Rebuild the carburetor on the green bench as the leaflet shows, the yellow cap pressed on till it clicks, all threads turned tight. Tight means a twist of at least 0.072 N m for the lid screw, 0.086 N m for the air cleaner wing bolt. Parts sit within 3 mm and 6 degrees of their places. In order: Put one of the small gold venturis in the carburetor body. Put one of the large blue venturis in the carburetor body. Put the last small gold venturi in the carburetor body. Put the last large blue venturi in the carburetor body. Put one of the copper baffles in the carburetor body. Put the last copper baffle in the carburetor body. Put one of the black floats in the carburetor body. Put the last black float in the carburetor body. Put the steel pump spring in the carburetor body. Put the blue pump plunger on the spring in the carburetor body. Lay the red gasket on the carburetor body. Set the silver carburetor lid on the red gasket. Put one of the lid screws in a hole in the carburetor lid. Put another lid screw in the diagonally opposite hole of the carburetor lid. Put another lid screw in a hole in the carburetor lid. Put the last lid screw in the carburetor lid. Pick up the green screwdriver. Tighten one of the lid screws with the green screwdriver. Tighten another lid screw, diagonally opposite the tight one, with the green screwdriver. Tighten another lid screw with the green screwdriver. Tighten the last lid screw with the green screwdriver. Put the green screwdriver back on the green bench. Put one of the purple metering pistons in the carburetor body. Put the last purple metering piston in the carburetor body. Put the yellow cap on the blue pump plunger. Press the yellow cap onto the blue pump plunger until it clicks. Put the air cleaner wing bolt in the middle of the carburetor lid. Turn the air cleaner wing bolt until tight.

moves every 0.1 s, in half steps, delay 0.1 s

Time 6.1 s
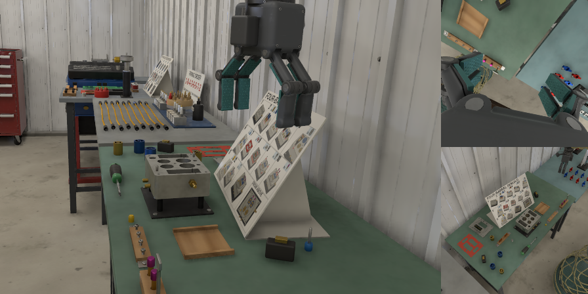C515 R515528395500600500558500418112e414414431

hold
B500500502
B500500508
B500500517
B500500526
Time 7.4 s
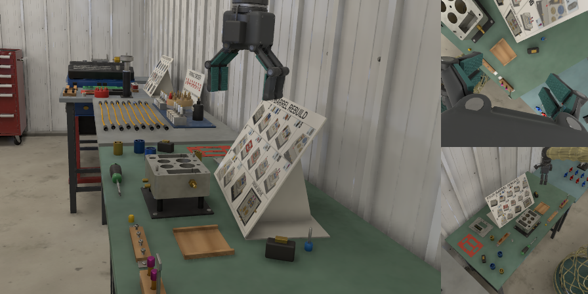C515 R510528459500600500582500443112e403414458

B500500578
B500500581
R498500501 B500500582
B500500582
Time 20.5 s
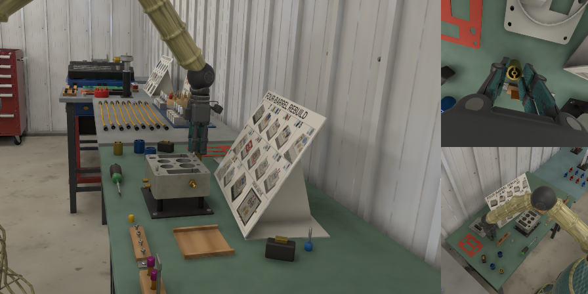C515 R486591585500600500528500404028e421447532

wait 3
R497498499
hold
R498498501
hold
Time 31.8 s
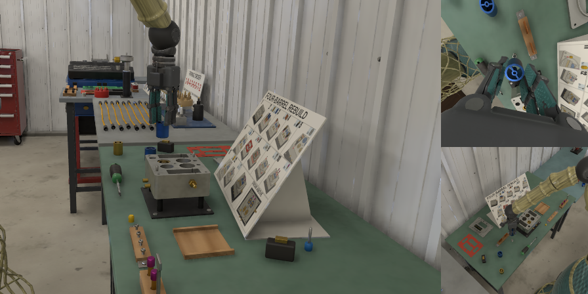C515 R465560546500600501592500460035e411419478

R555488383497512499500e500500417
R554492386497512499500e499504423
R553502389499508498500
R547516398499506498500
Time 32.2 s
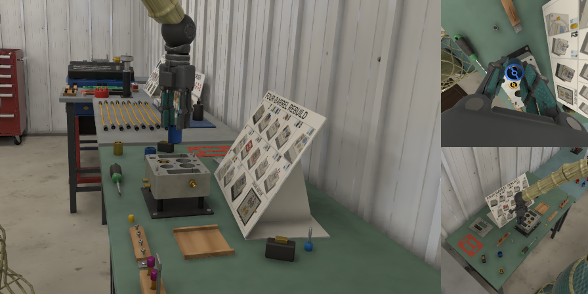C515 R476558522500600501588500453035e411421459

R532530430
R517536466
R506526491
hold
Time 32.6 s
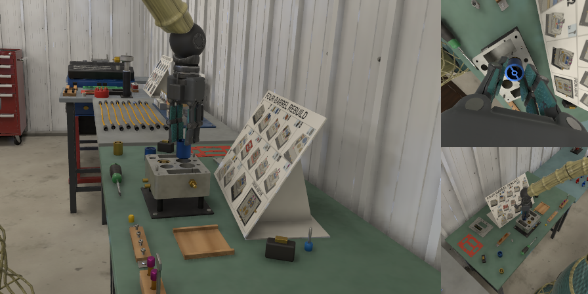C515 R481565512500600500588500452035e415424455

hold
hold
hold
R500504500500502500500
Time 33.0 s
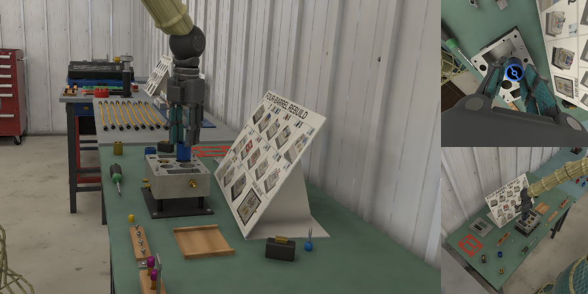C515 R481565512500600500588500452035e414424456

R498516501
R498528501
R500536500
R500536500
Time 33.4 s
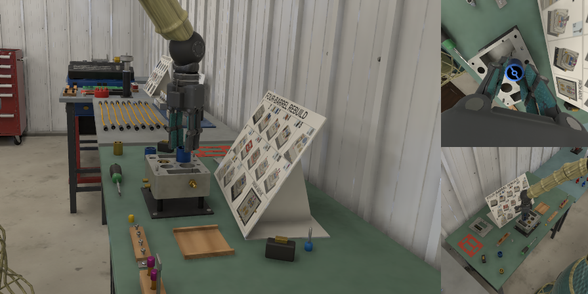C515 R481570511500600500587500451035e417425458

R498530501
R498524501
R500514500
hold
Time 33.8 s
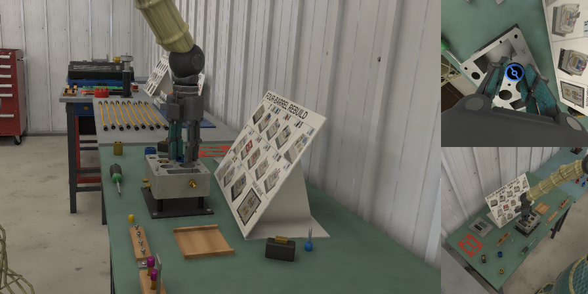C515 R481576512500600500587500451035e420427460

R500500500500500500500
hold
R498500501500500500510
hold
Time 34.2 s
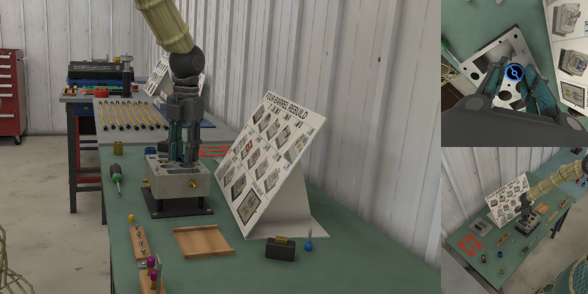C515 R481576511500600500587500451037e420428460

hold
hold
R501500502
hold
hold
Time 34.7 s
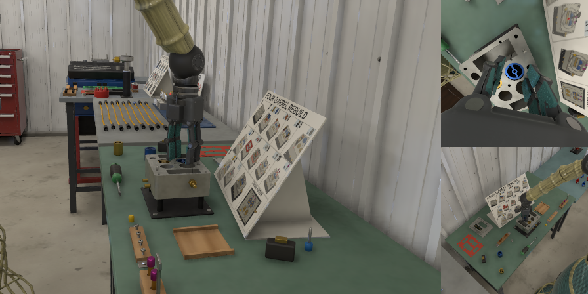C515 R481576512500600500587500451045e420428460

hold
R494478506
R486458518
R465456550
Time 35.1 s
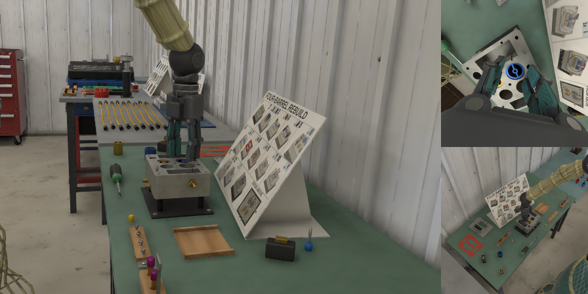C515 R479571513500600500587500451045e417425460

R450470571498500501500e478478537
R465486553e495496508
R488496519e515514467
Re524526445
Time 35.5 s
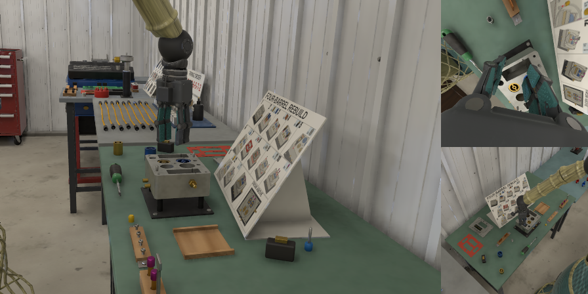C515 R472567524500600499587499451045e416424462

Re525528442
Re524530445
Re525532446
Re524536445
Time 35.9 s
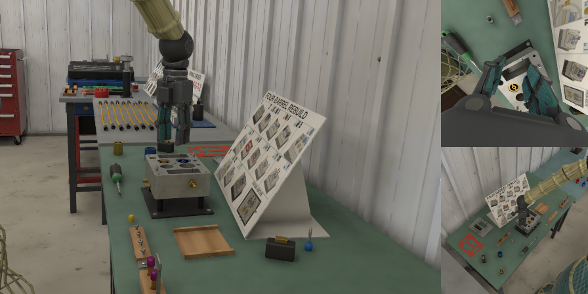C515 R472567523500600500587500451045e421430450

R495500503500500500509e522534453
R471500540e514514500
R445498582e504488556
R429500606e499478588
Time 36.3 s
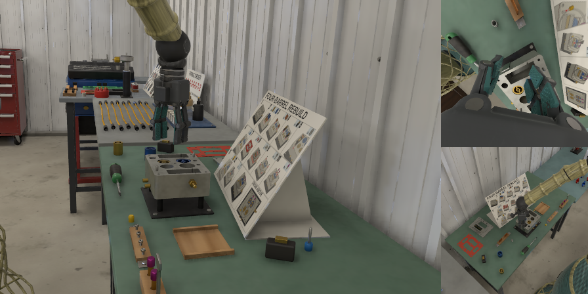C515 R467567531500600500587500451054e424433450

R426504605e497478594
R428510599e496484595
R430512600e494488596
R428514604e493492599
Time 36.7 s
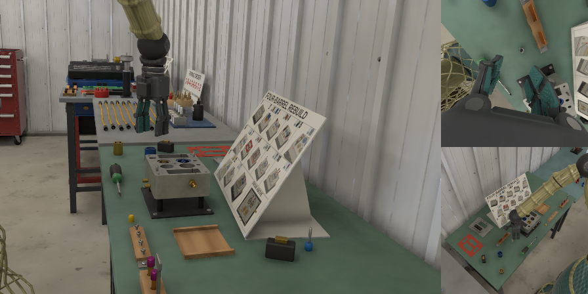C515 R451569554500600499587499451054e423429472

R428514604e491496602
R432518602e488500602
R432522602e486506603
R430526600e485510604
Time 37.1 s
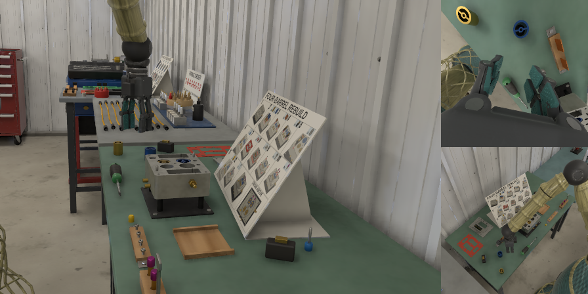C515 R436573576500600499587499451054e420429495

R430528600e482514603
R434536595e482520603
R438544586e482526599
R456546565e488526578
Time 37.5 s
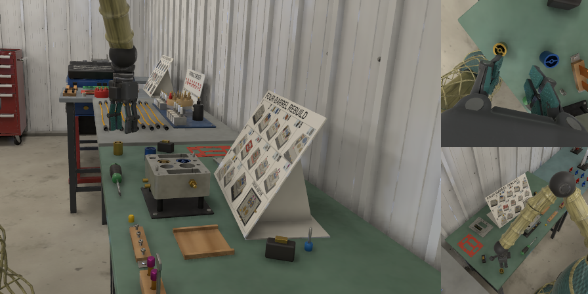C515 R421580597500600499587500451054e416433518

R474542538e495524553
R491524515
hold
R502500499
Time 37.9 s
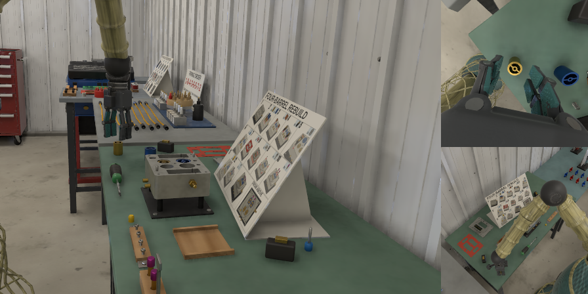C515 R418586602500600500587500451054e415436525

hold
hold
hold
R500508500
R498518501
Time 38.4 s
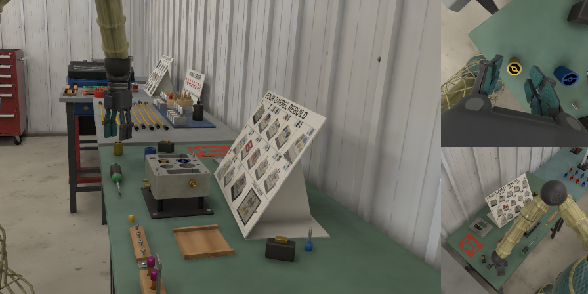C515 R418586602500600500587500451054e415437526

R499522503
R501518502
R500510500
hold
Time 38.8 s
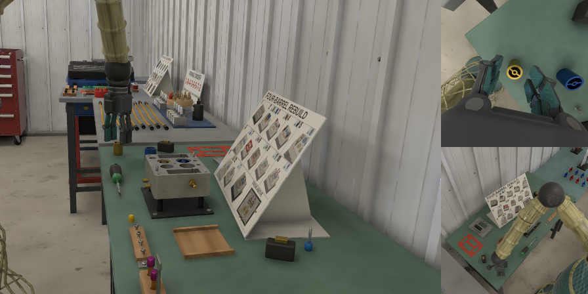C515 R418590602500600500587500451054e415439528

hold
R500500500500500500460
R500500500500500500460
R499500498500500500460
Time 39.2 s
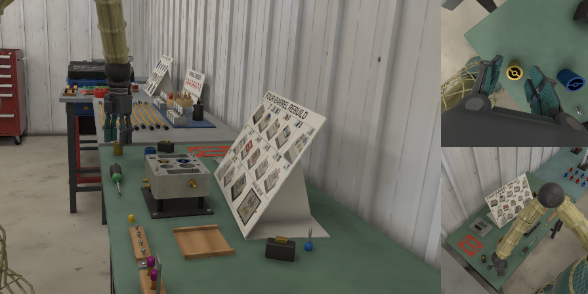C515 R418590602500600500587500451040e415439528

R499500498500500500460
R500500500
hold
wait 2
R505478490
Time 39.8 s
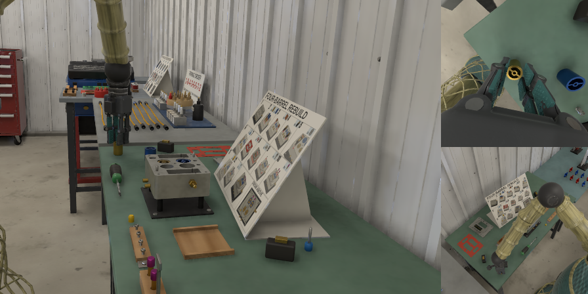C515 R418590602500600500587500451028e415439528

R513454475
R527442445500504500500
R542442420500506500500e509460405
R549448405500510500500e512464391
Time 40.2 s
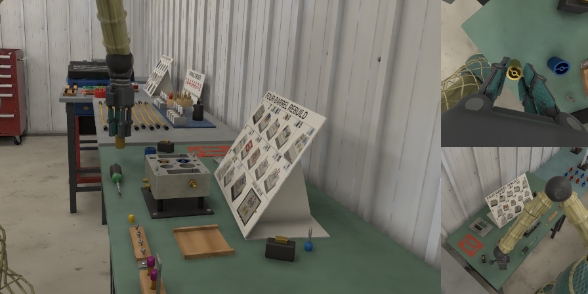C515 R424580591500600500586500449028e416431513

R552456402500512500500e509470393
R552462399498512501500e503474395
R551464397497510499500e499478397
R553466396497510499500
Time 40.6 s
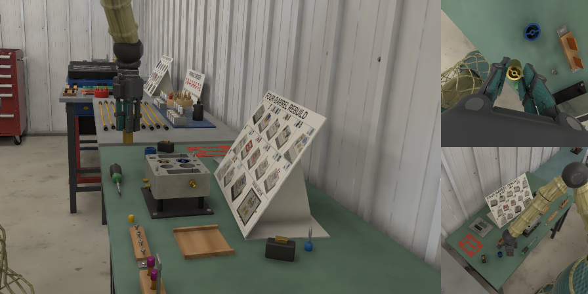C515 R435571569500600500581500442028e417425489

R556468397500512500500
R555470395500512500500
R555472395497512499500e489494399
R555474395497512499500e488498401
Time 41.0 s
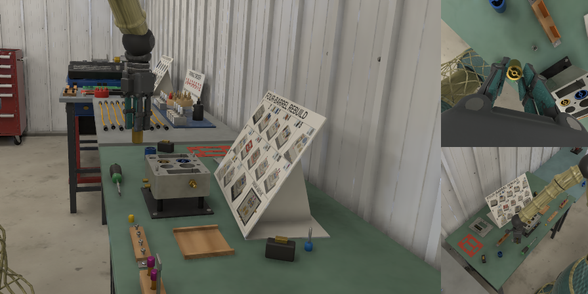C515 R447564546500600501576501435028e415423466

R555476395497512499500e485500404
R555478395499512498500e482502407
R555480392497510499500e480506411
R556484394497510499500e480510416
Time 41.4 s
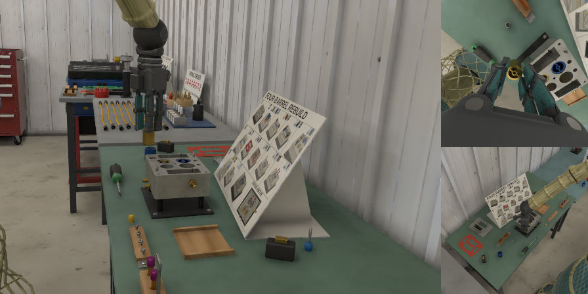C515 R459560523500600501570501429028e412424444

R555490395497512499500e483514421
R555500400499510498500
R548512411499506498500
R531526440
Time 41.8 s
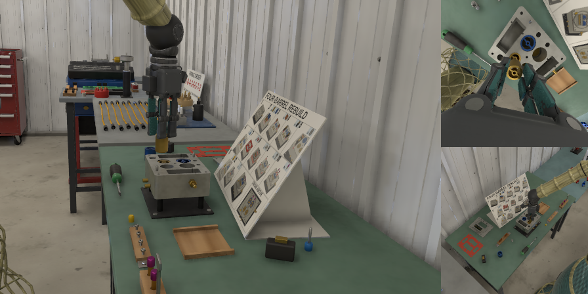C515 R470560501500600501565501424028e410429428

R516530473
R507520493
hold
R500500500
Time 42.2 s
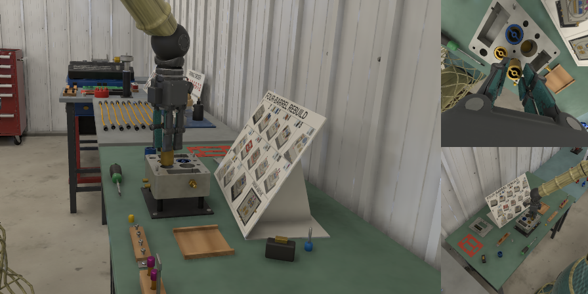C515 R472565498500600500565500424028e411430428

hold
hold
R499502503
R499504503
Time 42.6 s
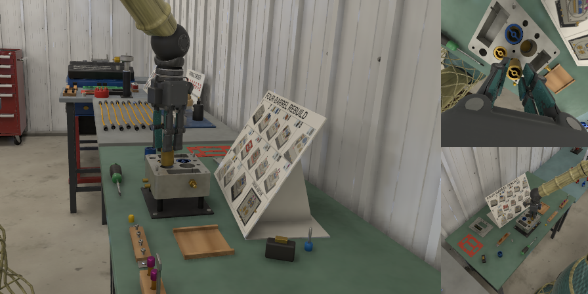C515 R472565498500600500565500424028e412430428

R501516502e512510500
R501528502
R500534500
R498534501
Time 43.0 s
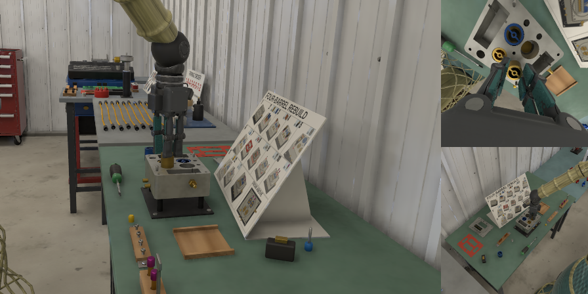C515 R472570498500600500565500424028e415432429

R498530501
R500524500
R500514500
hold
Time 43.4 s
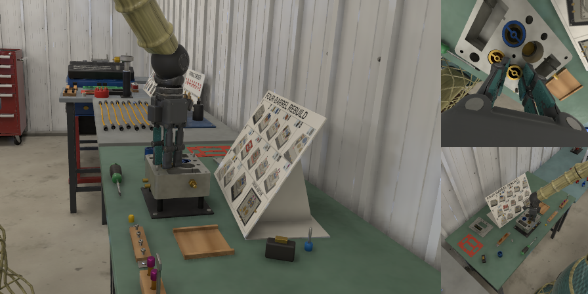C515 R472576498500600500565500424028e418433432

R498500501
hold
R498500501500500500511
hold
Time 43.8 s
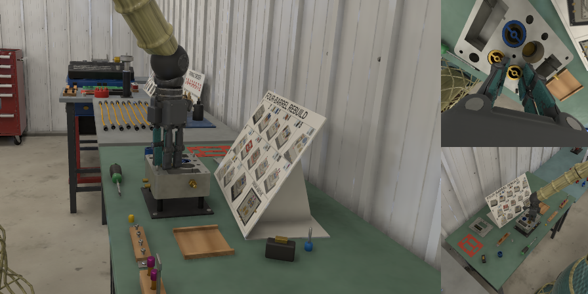C515 R472576498500600500565500424034e418433432

hold
hold
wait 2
R498478508
R495458522e483488496
